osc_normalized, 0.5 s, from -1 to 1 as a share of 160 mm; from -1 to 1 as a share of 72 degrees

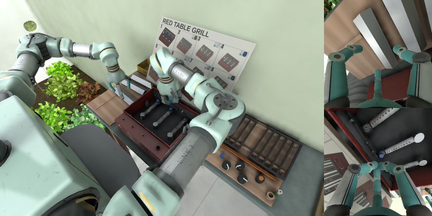R 532 53 115, 15 0 -99, -49 87 -7, 0, tips 0 -8 145, 4 4 144, -9 2 143. L 452 351 60, 0 0 -100, 100 -7 0, 80, tips 0 48 147, 42 -24 147, -42 -24 146. Base. Camera 147 -286 676, 44 47 -77, 67 -74 -7

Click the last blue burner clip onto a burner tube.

[-0.075, -0.651, 0.056, 0.004, 0.041, -0.013, 0.67, 0.000, -0.049, 0.011, 0.056, 0.031, 0.019, -0.038, 0.022, 0.018, 0.001, -0.002, 0.000, 0.000, 0.000, 0.000, -0.13, 0.000, 0.000, 0.000, 0.000, 0.000, 0.000, 0.000, 0.000, 0.000, 0.000, 0.000, 0.000]
